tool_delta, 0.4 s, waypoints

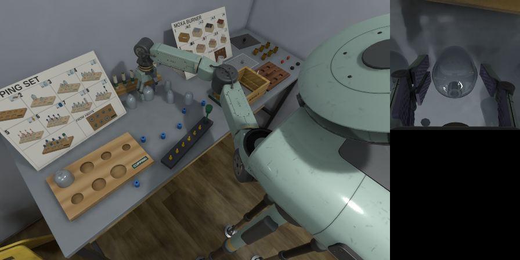R -156 754 810, 0 100 0, 73 0 68, 72. Base. Camera 1610, 9 79 61, 99 -11 0

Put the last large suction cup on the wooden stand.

R500500500500500500479 B500500500
